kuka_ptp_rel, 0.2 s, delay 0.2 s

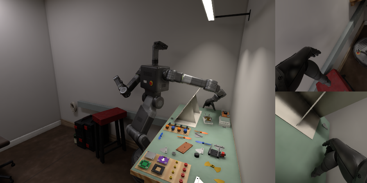R joints 71 55 -95 67 130 -63 -117, 480 -333 880, 24 5 -97, -27 96 -1, 72, tips 15 -12 123, 15 105 124, 6 43 74, -10 40 66, -21 39 59. L joints -47 -3 102 115 90 -103 -69, -100 492 953, 0 0 -100, -100 0 0, 96, tips 15 12 123, 21 -106 124, 4 -106 125, -13 -107 122, -28 -104 102. Torso joints 380. Base. Camera -978 -1172 1463, 52 81 -25, 84 -54 0

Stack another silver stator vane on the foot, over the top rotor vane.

R: PTP_REL {A1 -1.26, A2 -3.02, A3 1.31, A4 -0.24, A5 0.47, A6 -2.95, A7 -10.73}
R: GRIP(71.9)
L: PTP_REL {A1 0.07, A2 -0.05, A3 -0.10, A4 -0.09, A5 -0.14, A6 0.07, A7 -0.15}
SET_torso({t1 1.1})
